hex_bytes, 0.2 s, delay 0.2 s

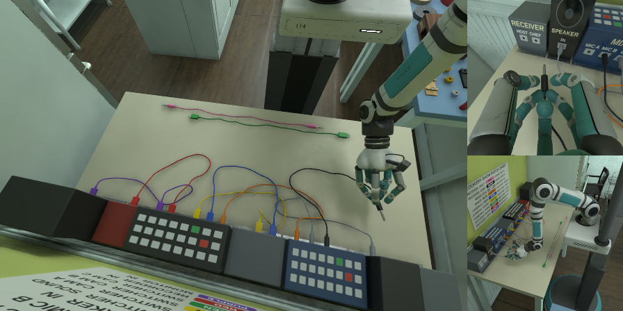R 381 647 146, 7 57 -82, -63 66 41, 22, tips 0 -28 146, 27 -9 147, 6 6 145, 12 -17 93, -9 -4 145. Base. Camera 735, -6 91 41, 100 7 0

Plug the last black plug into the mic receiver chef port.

7596C893E7698CC8B6E1A800800800800800800800800800800800800800800800800800800
